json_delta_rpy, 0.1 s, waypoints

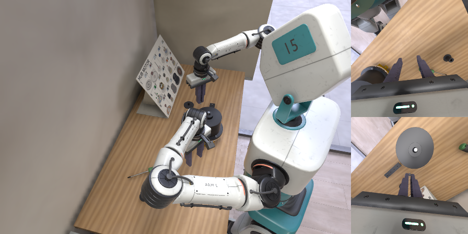R 474 -133 190, 0 0 -100, 47 88 0, 8. L 330 150 161, 0 0 -100, 22 98 0, 52. Base. Camera 54 625 1052, 40 -52 -75, -82 -57 -4

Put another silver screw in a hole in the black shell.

{"right": {"position": {"x": -0.2, "y": 9.2, "z": -7.0}, "rotation": {"roll": 0.0, "pitch": 0.0, "yaw": 3.0}, "grip": 0.00}, "left": {"position": {"x": -0.1, "y": -0.2, "z": 0.0}, "rotation": {"roll": -0.2, "pitch": -0.6, "yaw": 0.0}}, "base": {"forward": 0.0, "left": 0.1, "turn_left": 0.0}}
